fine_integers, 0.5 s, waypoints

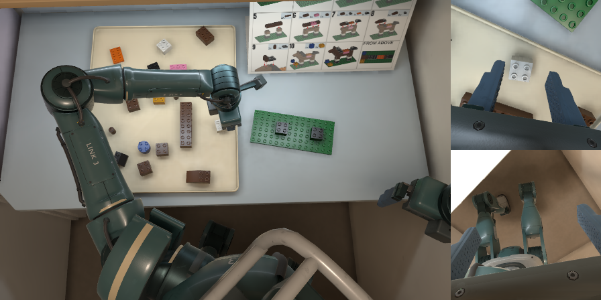R 316 -169 376, 0 0 -100, 0 -100 0, 110. L 432 237 79, 4 -4 -100, -78 -62 -1, 48. Base. Camera 112 84 1028, 24 12 -96, 45 -89 0
31571,-16950,37585,-31415,2,0,11000,43237,23729,7938,28118,-13593,764,4751,0,0,0

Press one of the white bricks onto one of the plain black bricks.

31586,-16949,37588,-31418,2,0,11000,42421,25446,6706,28604,-13069,148,4751,2,1,0
